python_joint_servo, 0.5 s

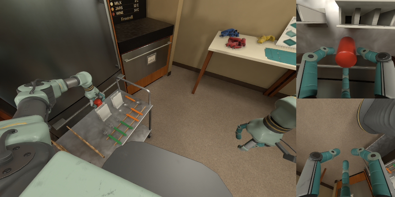R joints 80 61 -83 123 -131 111 116, 402 -289 440, 0 0 -100, -1 100 0, 34, tips 0 -25 146, 22 12 146, -21 12 147. L joints 61 60 -85 53 110 -73 31, 490 587 255, 6 2 -100, -95 -31 -7, 65, tips 0 41 146, 35 -20 146, -35 -20 146. Torso joints 357. Base. Head 20 48. Camera 100 28 915, 63 23 -74, 34 -94 0
right.servo_j([1.397, 1.065, -1.447, 2.155, -2.288, 1.934, 2.022])
right.gripper.move(0.034)
right.move_thumb(0.000, -0.025, 0.146)
right.move_index(0.022, 0.012, 0.146)
right.move_middle(-0.021, 0.012, 0.147)
left.servo_j([1.068, 1.043, -1.478, 0.917, 1.921, -1.267, 0.533])
left.gripper.move(0.065)
left.move_thumb(0.000, 0.041, 0.146)
left.move_index(0.035, -0.020, 0.146)
left.move_middle(-0.035, -0.020, 0.146)
torso.move(0.357)
base.move(0.000, 0.000, 0.000)
head.move(0.349, 0.836)

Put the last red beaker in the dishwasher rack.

right.move_index(0.022, 0.013, 0.147)
right.move_middle(-0.022, 0.012, 0.147)
left.servo_j([1.061, 1.038, -1.477, 0.911, 1.918, -1.258, 0.528])
left.gripper.move(0.058)
left.move_thumb(0.000, 0.037, 0.146)
left.move_index(0.032, -0.019, 0.146)
left.move_middle(-0.033, -0.019, 0.147)
